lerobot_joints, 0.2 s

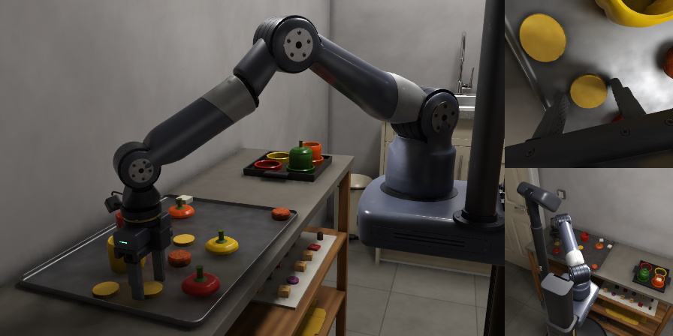R joints -47 69 49 0 62 46, 480 446 21, 0 -1 -100, 1 -100 1, 58. Torso joints 580. Base. Camera -5 1082 461, 38 -88 -28, -92 -39 -3
{"j1.pos": -46.7, "j2.pos": 69.4, "j3.pos": 48.9, "j4.pos": -0.1, "j5.pos": 61.9, "j6.pos": 46.2, "grip.pos": 53, "t1.pos": 580.1, "forward.pos": 0.0, "left.pos": 0.0, "turn_left.pos": 0.0}

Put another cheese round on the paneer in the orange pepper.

{"j1.pos": -46.6, "j2.pos": 69.5, "j3.pos": 48.6, "j4.pos": -0.1, "j5.pos": 62.1, "j6.pos": 46.6, "grip.pos": 50, "t1.pos": 580.1, "forward.pos": 0.0, "left.pos": 0.1, "turn_left.pos": 0.0}
